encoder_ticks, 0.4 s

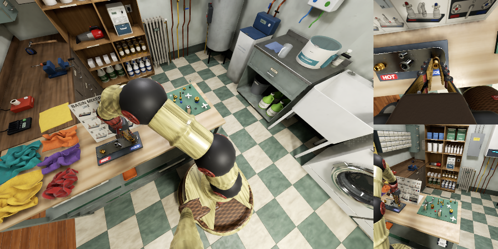R joints -39 23 28 83 0 46 40, 508 394 91, 0 0 -100, 0 -100 0, 18. Torso joints 245. Base. Camera 39 171 860, 46 -19 -86, -38 -93 0
1599,2315,2362,2994,2049,2569,2498,18,245,0,0,2048

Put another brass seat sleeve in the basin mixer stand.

1599,2329,2371,2991,2048,2550,2498,10,245,0,0,2048
